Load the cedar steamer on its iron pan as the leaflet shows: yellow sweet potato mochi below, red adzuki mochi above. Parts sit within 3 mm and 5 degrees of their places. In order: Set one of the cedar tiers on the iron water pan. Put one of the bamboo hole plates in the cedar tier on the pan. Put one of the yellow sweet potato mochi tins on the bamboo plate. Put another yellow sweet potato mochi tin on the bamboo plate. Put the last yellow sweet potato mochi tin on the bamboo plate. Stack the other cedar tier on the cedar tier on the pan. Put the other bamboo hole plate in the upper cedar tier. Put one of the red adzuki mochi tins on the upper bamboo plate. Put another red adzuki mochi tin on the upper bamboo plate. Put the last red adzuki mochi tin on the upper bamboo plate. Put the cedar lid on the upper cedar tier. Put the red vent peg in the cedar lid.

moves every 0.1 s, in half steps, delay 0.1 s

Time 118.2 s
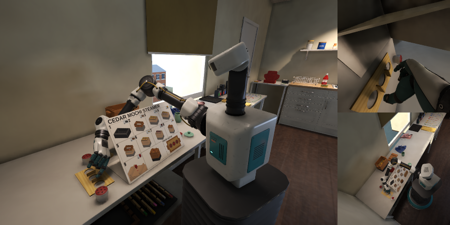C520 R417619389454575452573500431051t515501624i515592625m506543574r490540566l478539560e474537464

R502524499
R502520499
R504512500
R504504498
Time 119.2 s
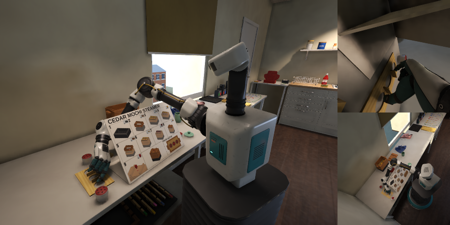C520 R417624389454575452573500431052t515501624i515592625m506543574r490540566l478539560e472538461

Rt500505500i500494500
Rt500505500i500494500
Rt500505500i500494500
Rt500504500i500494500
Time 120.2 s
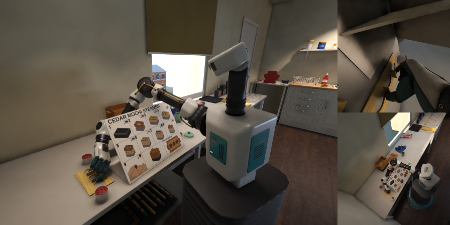C520 R417624389454575452573500431037t515510624i515580625m506543572r490540564l479539558e472539462

R504492498m500500497r500500497l501500497
R504474498500504500500m500500497r500500497
R502452499500510500500m500500497r500500497l500500498
R496424500499518498500m500500497r500500497l500500498
R485406500501522497500
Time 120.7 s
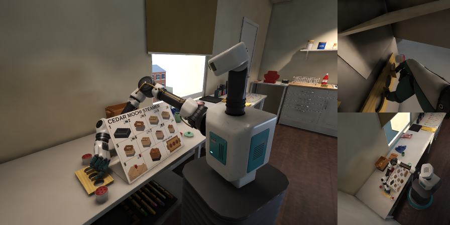C520 R416621389453575453571500430037t515510624i515580626m506544568r491540560l479539555e474538464

R468398501500528496500m500500497r499501497l500501498
R450402504502534495500
R433410505499538494500
R421418508499538494500t500513499m500501498r500501499l500501499
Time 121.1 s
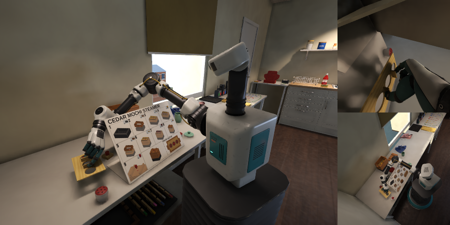C520 R411604390448576462558498418037t515510624i515580626m506544564r490541557l479540552e479533467

R416426508499538494500
R414428509499540494500
R414428509499540494500m500501500r500502499l500501499
R415426511500540496500
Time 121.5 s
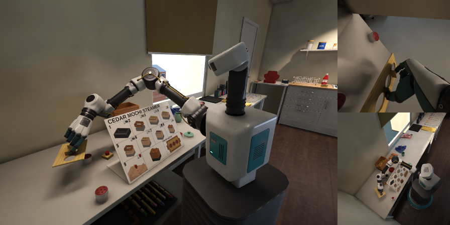C520 R394590392444579476535496406037t515510624i515580626m506545563r490542556l478541551e478525459

R414426509500540496500
R416426508500538496500
R421432508499536494500
R431440508500532496500
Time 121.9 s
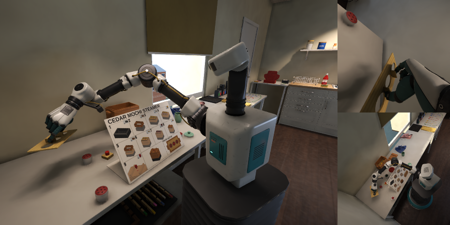C520 R378577395443581490510495401038t515510624i515580626m506545563r490543556l478542550e474521448

R456460504501522497500
hold
hold
hold
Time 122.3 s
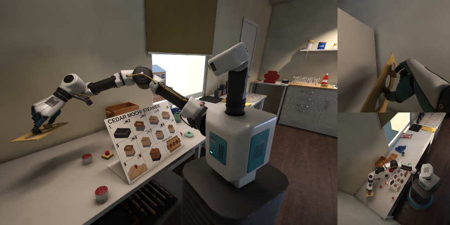C520 R367569396444583499494495400038t515510624i515580626m506545563r490543556l478542550e470522440

hold
B499500497
B496499487
B493498472
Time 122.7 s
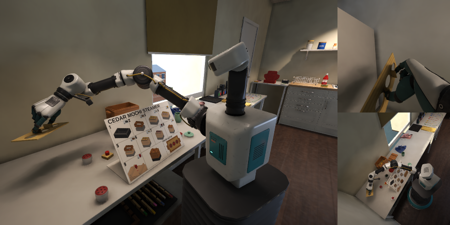C520 R368569396444583499494495400038t515510624i515580626m506545563r490543556l478542550e471522441

B489498457
B485497444
B482497435
B480496426
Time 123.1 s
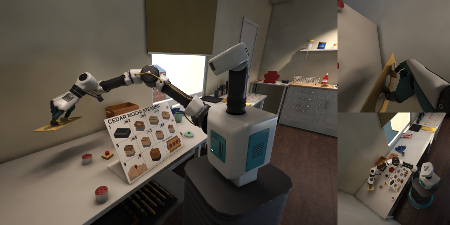C520 R373570421444583506483496401038t515510624i515580626m506545563r490543556l478542550e481522454

B479496422
B479496423
B479497426
B481497432
